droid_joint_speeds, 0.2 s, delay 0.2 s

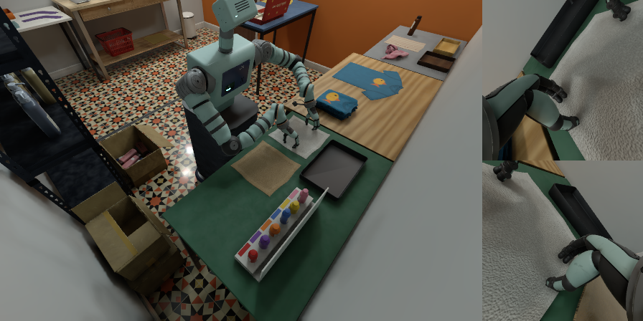R joints 53 10 -62 101 48 -117 110, 429 77 14, 0 0 -100, 99 13 0, 40, tips 13 13 105, 18 66 105, 3 66 105. L joints 19 65 -28 124 56 -71 61, 437 276 15, 0 1 -100, -98 22 0, 39, tips 13 -13 104, 18 -65 105, 4 -65 105. Torso joints 227. Base. Camera 777 -708 848, -42 48 -77, 74 67 1

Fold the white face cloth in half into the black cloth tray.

[0.00, 0.00, 0.00, 0.00, 0.00, 0.00, 0.00, 0.69, 0.000, 0.017, -0.001, 0.000, -0.011, 0.000, 0.000, -0.015, -0.001, -0.01, -0.01, 0.00, 0.00, -0.02, -0.01, 0.02, 0.55, -0.001, -0.016, 0.000, 0.000, 0.010, 0.000, -0.001, 0.009, -0.002, 0.000, 0.000, 0.000, 0.00]
